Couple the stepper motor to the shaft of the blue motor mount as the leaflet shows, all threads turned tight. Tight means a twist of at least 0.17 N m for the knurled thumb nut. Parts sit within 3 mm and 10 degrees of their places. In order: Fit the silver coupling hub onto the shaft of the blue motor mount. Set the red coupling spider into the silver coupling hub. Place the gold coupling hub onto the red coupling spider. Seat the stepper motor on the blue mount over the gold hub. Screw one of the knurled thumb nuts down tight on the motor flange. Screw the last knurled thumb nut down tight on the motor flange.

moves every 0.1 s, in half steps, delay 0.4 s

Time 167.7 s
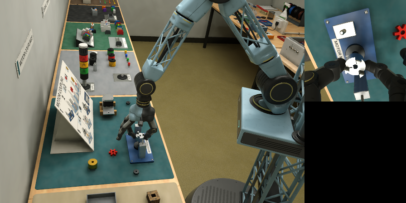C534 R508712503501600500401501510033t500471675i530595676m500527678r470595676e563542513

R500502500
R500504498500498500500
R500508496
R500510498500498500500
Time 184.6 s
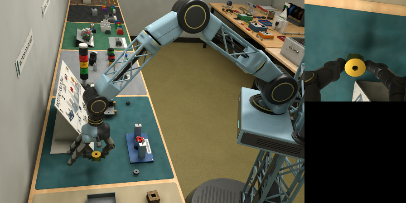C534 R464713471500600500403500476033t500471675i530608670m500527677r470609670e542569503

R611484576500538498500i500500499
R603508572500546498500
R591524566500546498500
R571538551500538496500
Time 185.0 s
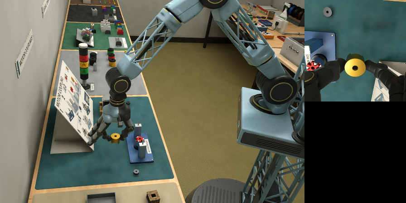C534 R481700484499600500402499481033t500471675i530608671m500527677r470604673e557548512

R549542533502526496500
R524536518502514498500
R510524506
hold
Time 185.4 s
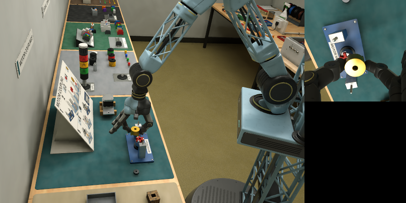C534 R504701500499600500401499513033t500471675i530602674m500527677r470603673e569538515

R500502500
hold
hold
R498500500
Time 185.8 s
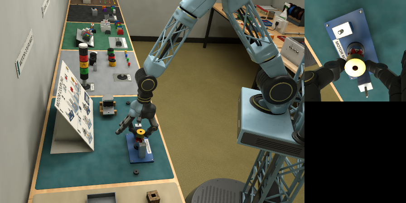C534 R509707503500600500403500522033t500471675i530602674m500527677r470603674e567539515

R498502498
R498506496
R498508498
R500510500
R500510500
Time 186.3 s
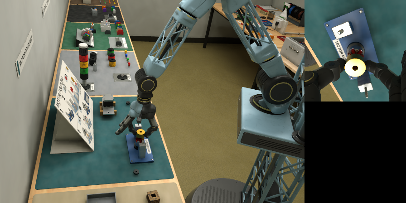C534 R509708503500600500402500522033t500471675i530602674m500527677r470603674e566540514

R502510500
R500510500
R502510502
R500510500
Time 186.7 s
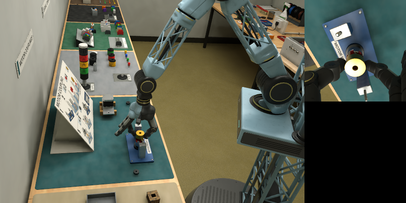C534 R508709503500600500402500522033t500471675i530602674m500527677r470603674e565541514

R500510500
R500510500
R500508502
R500498500
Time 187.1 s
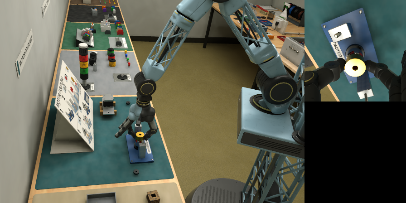C534 R508711503500600500402500522033t500471675i530602674m500527677r470603674e564542514

R500498500
hold
hold
hold
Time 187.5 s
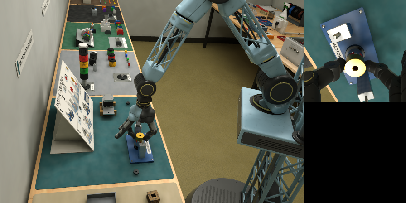C534 R508713503500600500402500522033t500471675i530602674m500527677r470603674e563543514

hold
Rt500507498i500503498m500490497r500503498
R500498500t500499500i500501500m500499500r500501500
Rm500501500
Rt500499500
Rm500501500
Rt500499500
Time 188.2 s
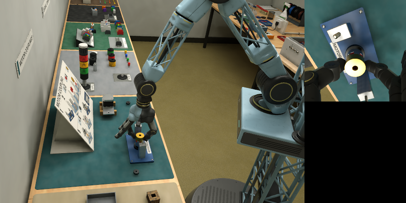C534 R508713503500600500402500522034t500471675i530602674m500527677r470603674e563543514

Rt500495500i500505497m500505500r500504498
R500498502t500490500i500513491m500509500r500513491
R500488502t500487500i500511493m500512500r500516488
R498474504500496500500t500487500i500514489m500512500r500514489
R490452518500486500500t500488500i500510492m500512500r500511491
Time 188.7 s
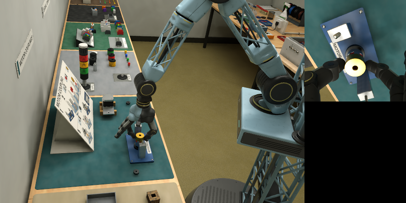C534 R508712503500600500402500522038t500468675i530602674m500529678r470603673e563543514

R479432536500474500500t500490500i500509492m500510500
R463420559498456500500i500507494r500504496
R453418575498442500500r500502498
R446426589500432500500
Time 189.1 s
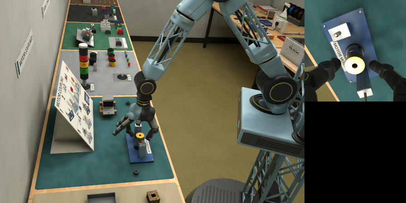C534 R508710503500600500402500521060t500457676i530614666m500540678r470617663e565541514

R442434597500428500500
R438450599500426498500
R436470603500424498500
R436486603498422500500
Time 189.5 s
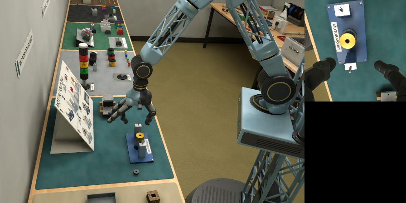C534 R502695514500600500400500493078t500449676i530624658m500550678r470623658e573536525

R436496605498420502500
R434504609500418502500
R434518609500418502500
R434532605500420502500
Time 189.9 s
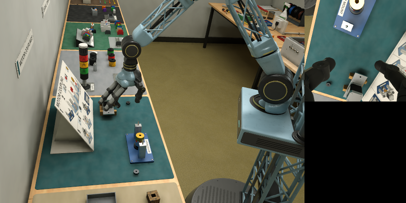C534 R489684533501600500418501443079t500448676i530625657m500550678r470625657e574538542

R440550601500424502500
R446562589502432502500
R459562567502448502500
R473552544502464502500
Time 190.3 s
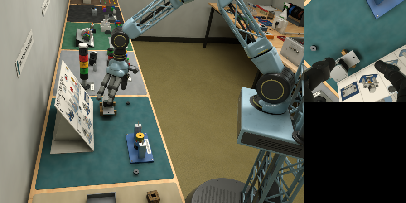C534 R476685555501600500462500407079t500448676i530625657m500550678r470625657e570550560

R486534520500482502500
R494522504500494502500
hold
hold
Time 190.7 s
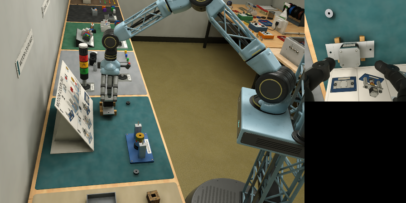C534 R464696574501600500509500400079t500448676i530625657m500550678r470625657e564568574

R500500500
hold
R500502500t500502500m500498500
R500510498t500506500m500494500
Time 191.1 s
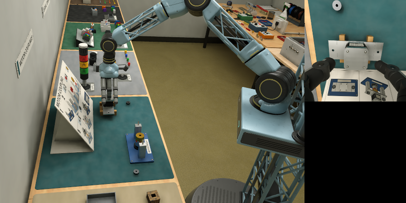C534 R463701576500600500517500402079t500448676i530625657m500550678r470625657e562573577

R500522498t500509500m500491500
R500536498500498500500t500512500m500489500
R500542498t500512500m500488500
R500536498t500503500m500499500
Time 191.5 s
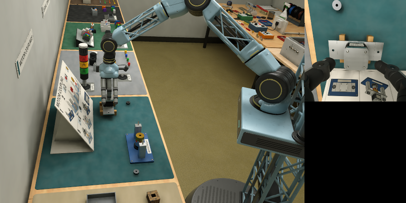C534 R463701576500600500517500401078t500448676i530625657m500549678r470625657e562573577

R500522500t500507499i500497503m500489498r500497503
R502510500t500515496i500493506m500475493r500494506
Rt500525493i500493506m500461487r500493506
Rt500525492i500492506m500462486r500492506
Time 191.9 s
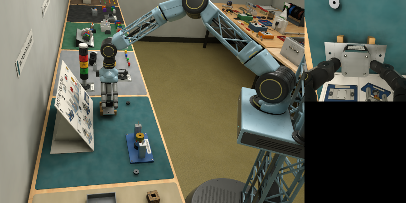C534 R462709576500600500518500402055t500460676i530625657m500538678r470625657e560576577

Rt500527492i500492506m500460486r500491507
Ri500492506r500494504
Ri500492505r500497502
R500498500i500492505
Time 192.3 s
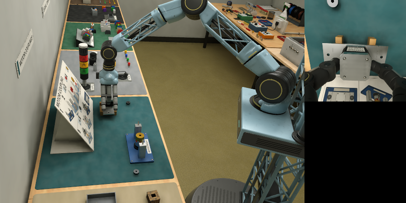C534 R462710576500600500518500402051t500462675i530619662m500536677r470618663e559577577

R500490500i500492505
R502476498i500492505m500460485
R508450486i500492504r500503498
R517426470e528448490
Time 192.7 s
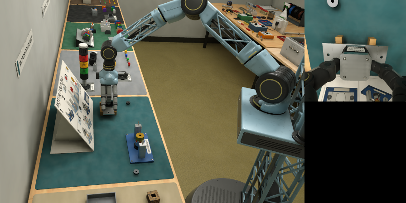C534 R462710576500600500518500402050t500462675i530609669m500536677r470606672e559577577

R531414447
R543408431i500496501
R553406413
R558410403
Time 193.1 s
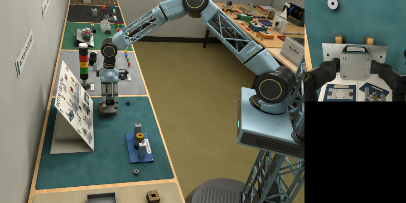C534 R464705574500600500518500402050t500462675i530600674m500536678r470605672e560575577

R562424399
R562438399
R562458397
R560474397
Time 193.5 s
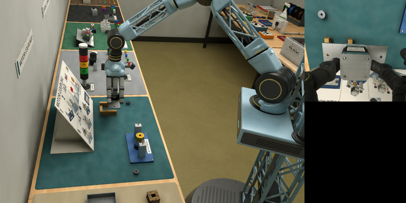C534 R473688559499600500518500402050t500462675i530595676m500536678r470606672e569559571

R562488399
R562494401
R564496399500500498500
R560500401
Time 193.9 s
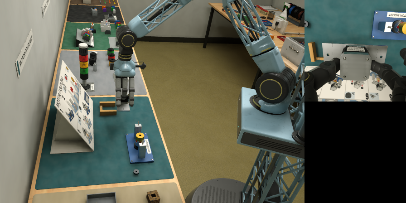C534 R486678539499600500518500402050t500462675i530594676m500536678r470606672e578543560

R556512407
R549524419
R537534439
R525534460
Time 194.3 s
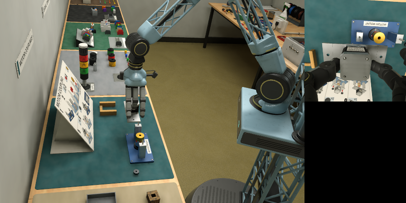C534 R498678518500600501518501402050t500462675i530594676m500536678r470606672e582536549

R514526482
R504512494
R502502500
hold
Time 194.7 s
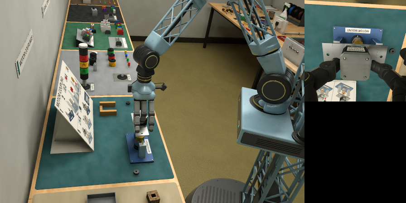C534 R508684503500600501518501402050t500462675i530594676m500536678r470606672e581533541

hold
hold
R500496502498500500500
R500498504
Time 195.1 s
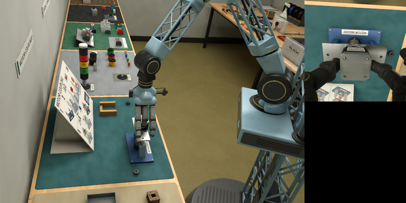C534 R509688502500600500518500402050t500462675i530594676m500536678r470606672e578535540

R500500506496500500500
R500500506
R502502504498500498500
R502504502
R500506500
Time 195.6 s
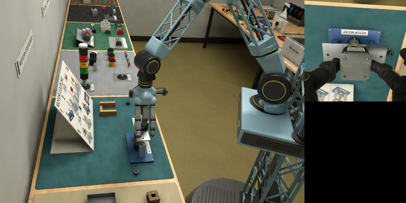C534 R509688502500600500518500402050t500462675i530594676m500536678r470606672e578535541

R500506500
R500506500
R502506500
R502506500
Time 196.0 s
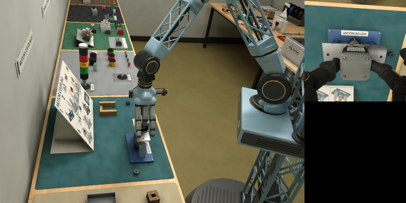C534 R509690503501600498518498402050t500462675i530594676m500536678r470606672e577536543

R502506500
R500506500
R500506502
R500506502
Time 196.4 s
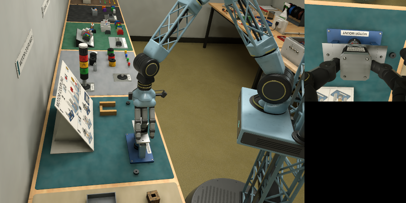C534 R509692503501600498518498402050t500462675i530594676m500536678r470606672e576537542

R500506500
R500506500
R502506500e494508506
R502508500
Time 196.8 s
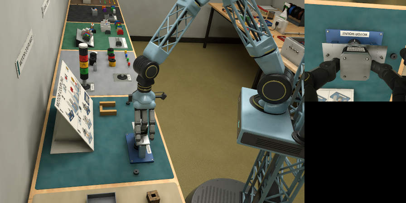C534 R509694503501600498518498402050t500462675i530594676m500536678r470606672e574539542

R500494500
hold
hold
hold
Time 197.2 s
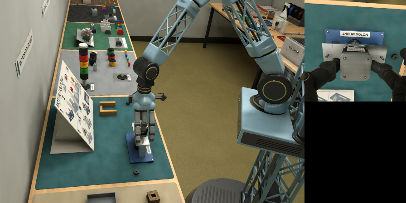C534 R509696503501600498518498402050t500462675i530594676m500536677r470606672e573539543

hold
hold
R500500500t500519496m500470491r500501499
Rt500505499m500491498r500501500
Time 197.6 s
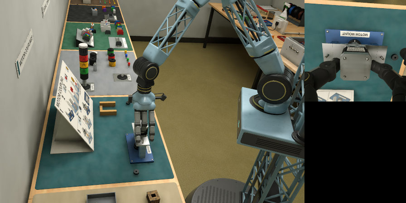C534 R509696503501600498518498402050t500462675i530594676m500536678r470606672e573540543

R500498500t500499500m500500501
Rm500501500r500502499
Rt500499500
Rm500500499r500499501
Rt500497500i500502499m500503500r500501500
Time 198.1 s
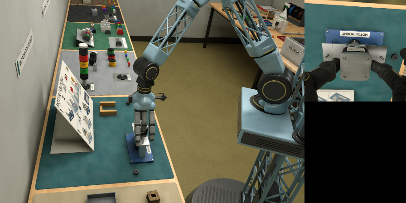C534 R509696503501600498518498402051t500462675i530594676m500536678r470604673e573540543

R502498500t500494500i500512494m500506500r500507495
R502488500502500502500t500493500i500520489r500513490
R500474502504500502500t500496500m500503500r500515489
R498452508i500518488r500511491
R496438520r500508494
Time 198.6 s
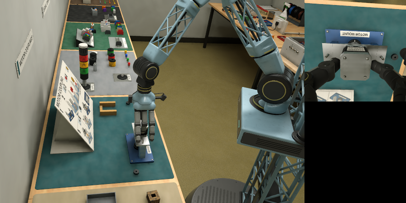C534 R509695503501600498518498402056t500460675i530595676m500539678r470606672e573540543

R493442546i500509493
R485460572i500505496r500503497
R478482602500502500500
R476496624r500503497
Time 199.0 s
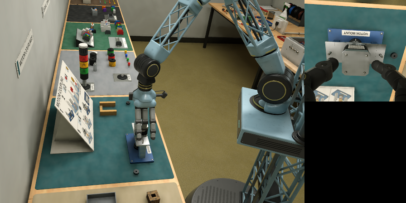C534 R508690503500600500518500402066t500454675i530615665m500543678r470620661e577536542

R476504632r500503497
R474512634
R474530634
R474550634502502500500
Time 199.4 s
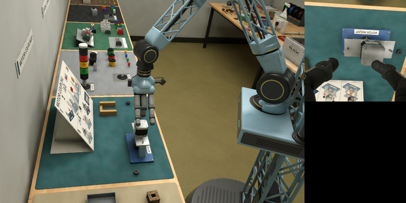C534 R506682517500600500518500402066t500454675i530625657m500543678r470622660e584534548

R474568634r500503497
R474576632
R474578634502502502500
R476578632r500503497
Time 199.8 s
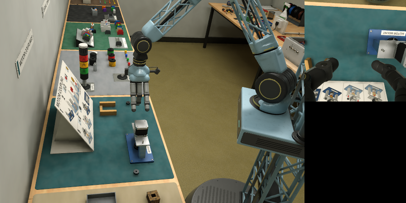C534 R500684544500600499517499401066t500454675i530625657m500543678r470621660e585539561

R478580618
R482578602r500503497
R485568570r500503497
R491556544502502502500r500503497
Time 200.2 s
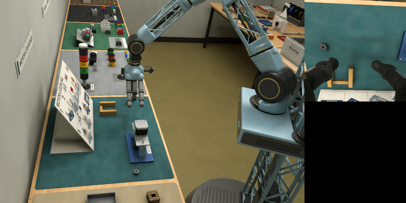C534 R495699572501600500516500401066t500454675i530625657m500543678r470620661e580552576

R494540518r500503497
R496524504
R500510498r500505496
hold
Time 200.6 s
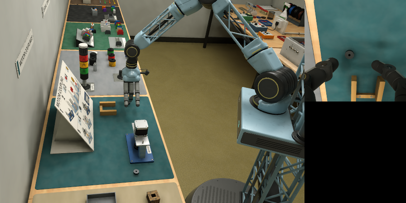C534 R491714593501600500516500401066t500454675i530625657m500543678r470618663e576567588

R500500500
Rr500505496
Rt500501501m500498500r500505496
R500502498t500505501m500495500
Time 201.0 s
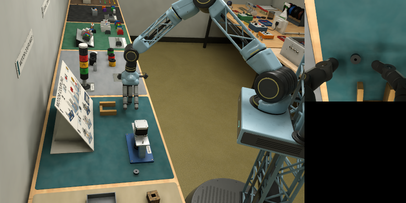C534 R490720595500600500515500401066t500454675i530625657m500543678r470616665e574571589

R500506498t500508500m500491500
R500510498t500511500m500489500
R500510498t500512500m500489500
R500508500t500507499i500499501m500490498r500501499
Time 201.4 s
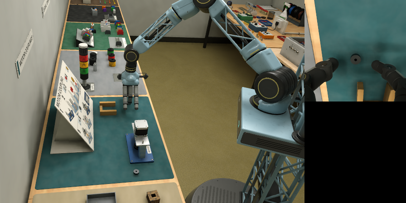C534 R490720595500600500515500401066t500454675i530625657m500543678r470622659e574571589

R500508500t500501500i500500499m500499500r500502498
R500510500t500501500m500499500
R500510500t500504499i500500499m500495499r500502498
R500510500t500514497i500499501m500480494r500499501
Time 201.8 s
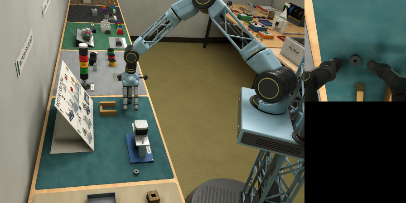C534 R490722595500600500515500401046t500464676i530625657m500533678r470623659e573572589

R500510500t500502500i500504496m500500501r500503497
R500510498i500503497m500505502
R500510498i500505496m500511504
R500512500m500506501r500504496
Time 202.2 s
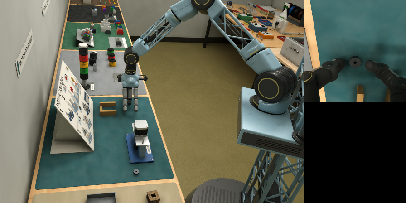C534 R490723595500600500515500401040t500467676i530621660m500530678r470622659e572573589

R500510500m500502500
R500500500i500505496
hold
Rt500499501
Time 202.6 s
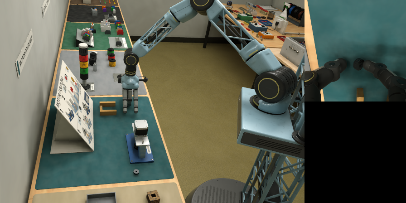C534 R490726595500600500515500401033t500471675i530619662m500527678r470622660e571575589

Ri500501499
hold
hold
Rr500503497
